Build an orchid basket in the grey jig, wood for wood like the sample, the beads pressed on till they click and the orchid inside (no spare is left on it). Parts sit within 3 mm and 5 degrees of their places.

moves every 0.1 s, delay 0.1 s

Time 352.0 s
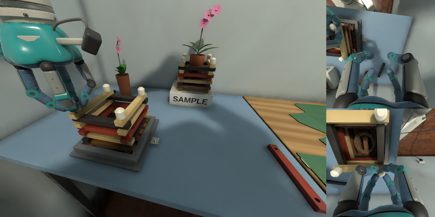C534 R458526296500600500417500444017t500486623i515500622m500517623r485500623e524451317 L426509317500600500423500436044t500529624i528500623m500472623r472500623e406438249 E473533

R500498499t500495501i504500501m500506500r494500500
R500493499t500490501i509500501m500510500r490500501
R501486501499501500500t500485501i515500501m500514501r486500501e502490499
R503482513495511502500t500478500i523500500m500521500r478500500
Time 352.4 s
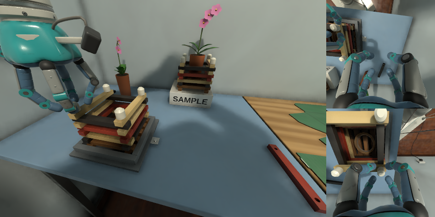C534 R458525296500600500417500444035t500476623i523500623m500525623r476500623e524451317 L426509317500600500423500436044t500529624i528500623m500472623r472500623e406438249 E473533

R504482526490522504500t500475500i527500500m500525500r474500500
R506489533487528506500t500479500i523500500m500522500r477500500
R507494534486530508500
R507497532487530510500
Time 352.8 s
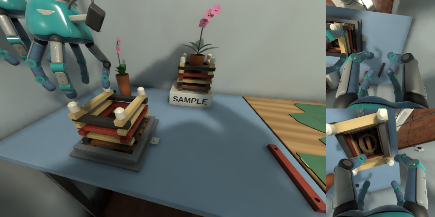C534 R459519306493599488405490471089t500448624i551500624m500550624r449500624e532450322 L426509317500600500423500436044t500529624i528500623m500472623r472500623e406438249 E473533

R507498530489531511500e535509514
R507499528490531512500e535505511
R507499528491531513500
R507499528493530515500
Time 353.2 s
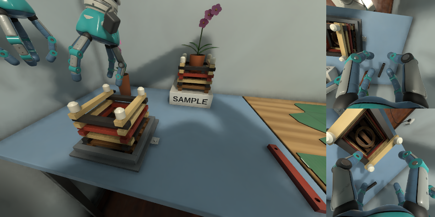C534 R461519319469593479406473521101t500442624i558500623m500557623r442500623e548454329 L426509317500600500423500436044t500529624i528500623m500472623r472500623e406438249 E473533

R507499528495531515500
R507499528497531515500
R507499529499530516500
R508499528500528515500e516491499
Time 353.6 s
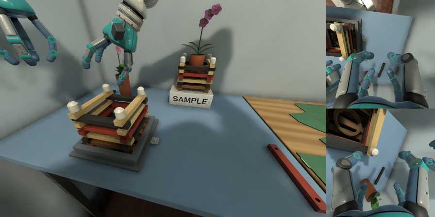C534 R462519333442581493434459563101t500442624i558500623m500557623r442500623e563455331 L426509317500600500423500436044t500529624i528500623m500472623r472500623e406438249 E473533

R507498527501525513500e514497499
R507497530502521511500e514518502
R509499540501515507500e515520502
R510499549501508504500e504508501
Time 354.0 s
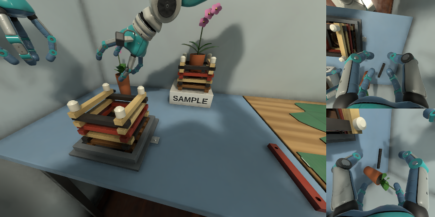C534 R465518346429568518471448580101t500442624i558500623m500557623r442500623e571456332 L426509317500600500423500436044t500529624i528500623m500472623r472500623e406438249 E473533

R507502547501503502500e496500500
R503502540e491504501
R498505526e490508501
R495505513e490508501
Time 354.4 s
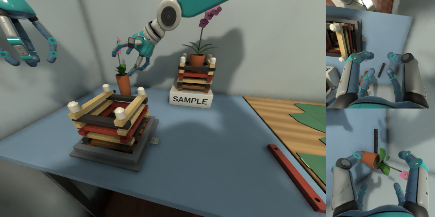C534 R467520366428566524479447582101t500442624i558500623m500557623r442500623e570459332 L426509317500600500423500436044t500529624i528500623m500472623r472500623e406438249 E473533

R497502504
R499499500
hold
hold
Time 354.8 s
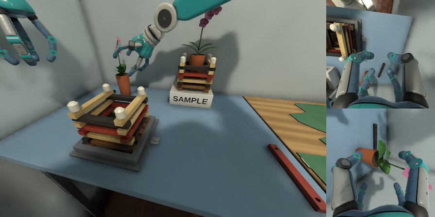C534 R466522370428565524479447582101t500442624i558500623m500557623r442500623e567461332 L426509317500600500423500436044t500529624i528500623m500472623r472500623e406437249 E473533

R501500495
R501502491
R497503494
R490504501
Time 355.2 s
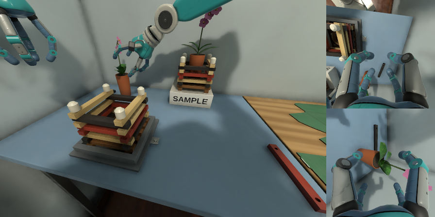C534 R466522368428565524479447582101t500442624i558500623m500557623r442500623e568461332 L426509317500600500423500436044t500529624i528500623m500472623r472500623e406437249 E473533

R481507506
R475509508
R475508508
R479507507
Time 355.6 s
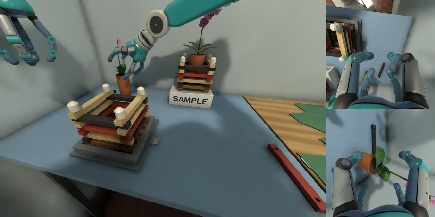C534 R458526370428565524479447582101t500442624i558500623m500557623r442500623e560465332 L426509317500600500423500436044t500529624i528500623m500472623r472500623e406437249 E473533

R484505506
R489503504
R495500501
R499499499
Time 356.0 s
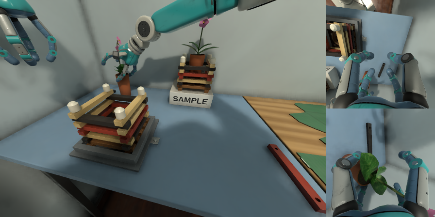C534 R450529373428565524479447582101t500442624i558500623m500557623r442500623e551471331 L426509317500600500423500436044t500529624i528500623m500472623r472500623e406437249 E473533

hold
hold
R499499500t500509500i492500500m500492500r508500500
Rt500512500i489500500m500489500r511500500
